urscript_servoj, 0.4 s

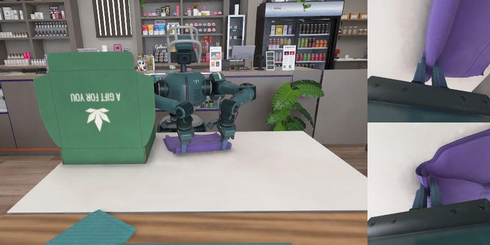R joints 95 11 -101 53 -70 96 -51, 541 -90 21, -26 0 -97, -96 -3 26, 9. L joints 92 15 -95 58 104 -99 -45, 535 104 22, -26 0 -97, -97 -3 26, 13. Torso joints 248. Base. Camera 1548 -240 472, -94 15 -30, 16 99 -2
servoj([1.6546, 0.1962, -1.7616, 0.9255, -1.2273, 1.6833, -0.8858]) # right
rq_move(235) # right
servoj([1.6094, 0.2677, -1.6534, 1.0099, 1.8204, -1.7201, -0.7892]) # left
rq_move(225) # left
set_torso([0.248])
set_base([0.000, 0.000, 0.0000])

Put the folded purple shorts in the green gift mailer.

servoj([1.6546, 0.1905, -1.7645, 0.9152, -1.2280, 1.6917, -0.8893]) # right
rq_move(245) # right
servoj([1.6104, 0.2691, -1.6534, 1.0107, 1.8199, -1.7242, -0.7886]) # left
rq_move(235) # left
set_base([0.000, 0.000, 0.0002])
